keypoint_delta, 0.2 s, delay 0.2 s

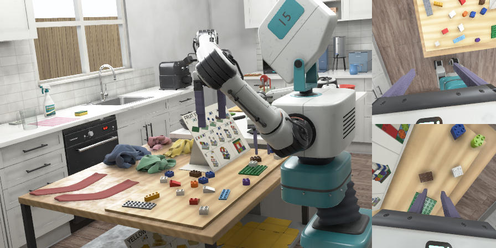R 319 584 2034, 0 100 0, 99 0 -17, 45. L 65 286 1426, 0 100 0, 53 0 85, 128. Base. Camera 657, -2 20 98, 100 8 0

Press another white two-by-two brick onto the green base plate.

R549503537500499480501500519 L500500500 B500500500
